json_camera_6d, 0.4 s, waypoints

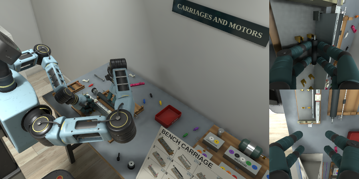R -78 64 1129, -3 75 66, 71 -45 54, 44, tips 18 -30 131, 19 30 131, -19 30 131, -19 -30 131. L -265 97 1351, 45 30 84, 55 -83 0, 8, tips 19 13 130, 19 -11 131, -19 -12 131, -19 12 131. Base. Camera 1039, 3 -75 -66
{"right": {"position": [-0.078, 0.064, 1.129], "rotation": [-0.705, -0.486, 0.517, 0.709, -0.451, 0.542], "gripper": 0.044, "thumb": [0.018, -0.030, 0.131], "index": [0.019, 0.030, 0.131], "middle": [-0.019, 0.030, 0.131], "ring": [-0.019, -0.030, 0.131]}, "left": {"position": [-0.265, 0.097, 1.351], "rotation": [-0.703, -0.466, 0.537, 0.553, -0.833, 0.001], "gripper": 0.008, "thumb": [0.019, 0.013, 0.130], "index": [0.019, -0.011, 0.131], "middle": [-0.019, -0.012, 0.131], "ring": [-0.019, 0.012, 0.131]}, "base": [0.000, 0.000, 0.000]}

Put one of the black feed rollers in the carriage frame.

{"right": {"position": [-0.078, 0.064, 1.129], "rotation": [-0.705, -0.486, 0.517, 0.709, -0.451, 0.542], "gripper": 0.045, "thumb": [0.018, -0.031, 0.131], "index": [0.019, 0.030, 0.131], "middle": [-0.019, 0.030, 0.131], "ring": [-0.019, -0.030, 0.131]}, "left": {"position": [-0.264, 0.104, 1.359], "rotation": [-0.702, -0.466, 0.538, 0.553, -0.833, 0.001], "gripper": 0.000, "thumb": [0.019, 0.009, 0.129], "index": [0.019, -0.005, 0.128], "middle": [-0.019, -0.004, 0.129], "ring": [-0.019, 0.005, 0.129]}, "base": [0.000, 0.000, 0.000]}
